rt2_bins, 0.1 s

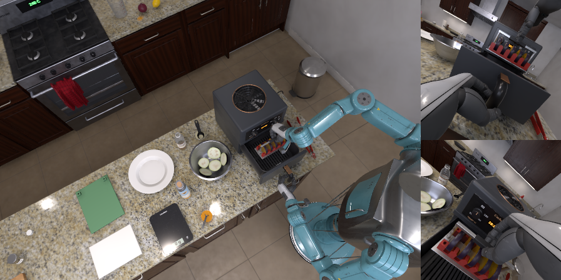R 575 -65 259, 5 1 -100, 86 -51 4, 8, tips 14 35 124, 21 57 125, 6 59 125. L 421 16 80, 1 -94 -34, -100 -1 0, 11, tips 16 -32 123, 22 -56 124, 4 -61 125. Base. Camera 484 526 1418, 28 -33 -90, -85 -52 -8

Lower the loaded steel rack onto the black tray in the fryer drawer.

0 128 128 128 128 128 128 255 128 128 128 128 128 128 128 128 128 128 128 128 128 128 128 255 128 128 128 128 128 128 128 128 128 128 128 128
